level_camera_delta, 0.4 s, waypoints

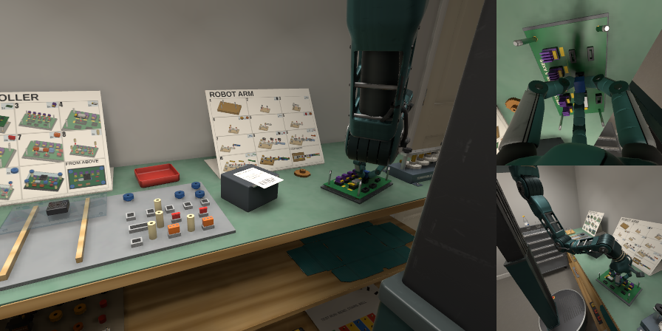R 369 314 778, 0 100 0, 4 0 -100, 14, tips 0 -16 152, 14 8 152, -12 7 151. Base. Camera 365, 1 36 93, 100 -3 0

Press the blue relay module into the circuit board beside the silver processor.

R500510499500500500486t501515492i481481485m510499496 B500500500
